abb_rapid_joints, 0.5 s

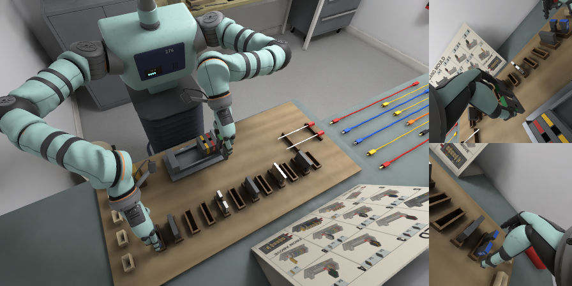R joints 99 63 -81 84 -127 69 -149, 674 -228 92, -1 0 -100, 100 1 -1, 52, tips 13 -5 104, 12 83 106, 5 37 62. L joints 99 42 -58 100 103 -120 115, 558 35 158, -6 0 -100, -100 -1 6, 35, tips 13 -7 104, 12 -72 105, 5 -38 53. Torso joints 170. Camera 864 -145 646, -53 26 -81, 45 89 -1
T_ROB_R: MoveAbsJ [99.4,63.3,-81.1,84.1,-126.7,69.4,-149.1], vmax, fine, tool0;
T_ROB_R: g_MoveTo 52.5;
T_ROB_R: Set_thumb [12.5,-5.4,104.3];
T_ROB_R: Set_index [12.2,82.9,105.7];
T_ROB_R: Set_middle [5.3,36.5,62.2];
T_ROB_L: MoveAbsJ [99.1,41.7,-57.7,99.8,102.9,-119.7,115.0], vmax, fine, tool0;
T_ROB_L: g_MoveTo 35.4;
T_ROB_L: Set_thumb [13.0,-6.6,104.4];
T_ROB_L: Set_index [12.3,-71.6,105.2];
T_ROB_L: Set_middle [5.4,-37.6,52.7];
Set_torso [169.6];

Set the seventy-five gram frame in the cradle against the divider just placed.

T_ROB_R: MoveAbsJ [99.6,63.3,-81.1,84.1,-126.7,69.6,-149.2], vmax, fine, tool0;
T_ROB_R: g_MoveTo 52.7;
T_ROB_R: Set_thumb [12.6,-5.5,104.3];
T_ROB_R: Set_index [12.1,84.2,105.3];
T_ROB_R: Set_middle [5.4,36.6,61.6];
T_ROB_L: MoveAbsJ [107.3,36.7,-63.8,105.3,114.2,-123.0,131.3], vmax, fine, tool0;
T_ROB_L: g_MoveTo 20.5;
T_ROB_L: Set_thumb [13.8,-23.0,102.7];
T_ROB_L: Set_index [13.6,-55.7,103.6];
T_ROB_L: Set_middle [5.4,-37.6,52.6];
Set_torso [168.7];
